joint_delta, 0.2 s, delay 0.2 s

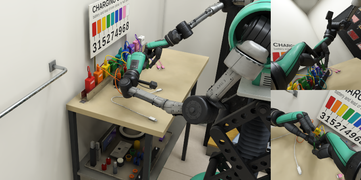R joints 76 52 -98 120 22 -50 87, 478 -66 120, 15 24 -96, 97 16 20, 0, tips 15 37 124, 17 59 125, 7 44 63, -10 41 57, -21 40 51. L joints 26 15 -27 71 132 -66 -96, 479 -35 155, 5 -93 -35, -12 34 -93, 0, tips 16 -42 125, 18 -53 126, 6 -45 63, -10 -43 56, -22 -42 51. Torso joints 308. Base. Camera 23 1179 744, 33 -80 -50, -92 -40 4

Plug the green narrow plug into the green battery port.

Rt504525489i504475488m500501499r499503499l500501500 L500500500500500500500508t499513499i498488499m500502508r500502506l501502508 B500500500
